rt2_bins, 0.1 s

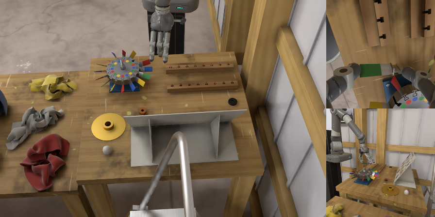R 468 26 126, 19 -2 -98, 98 -8 19, 68, tips 0 -45 176, 30 95 176, 0 46 178, -30 95 176. Base. Camera 1717 162 1217, -63 -7 -77, -8 100 -3

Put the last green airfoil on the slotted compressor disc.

0 133 108 130 128 128 101 166 128 128 128 128 128 128 128 128 128 128 128 128 128 128 128
